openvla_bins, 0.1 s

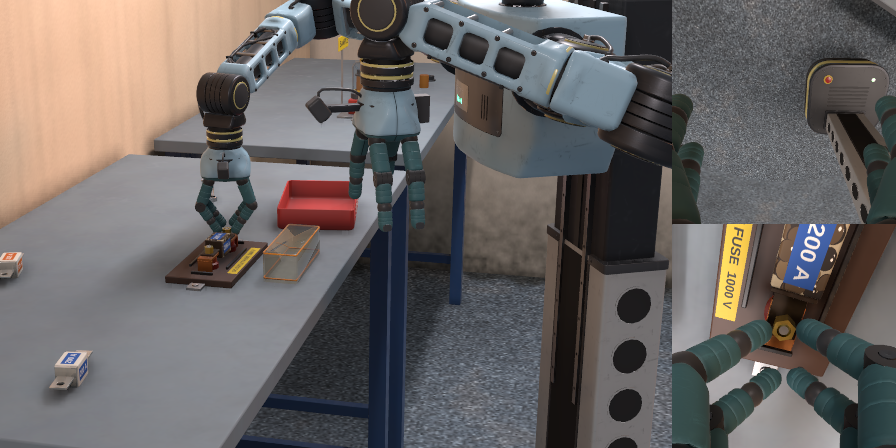R -183 -1 1886, 0 95 30, -100 2 -6, 14, tips 18 -15 130, 19 16 131, -19 9 130, -19 -10 129. L 56 -25 1284, 0 95 30, -24 -29 93, 112, tips 19 66 131, 19 -66 131, -19 -66 131, -19 66 131. Base. Camera 1466, 0 -95 -30

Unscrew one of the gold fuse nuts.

131 129 126 128 171 142 32 128 128 128 128 128 128 128 129 128 128 127 128 128 128 128 128 128 128 255 128 128 128 128 128 128 128 128 128 128 128 128 128 128 128
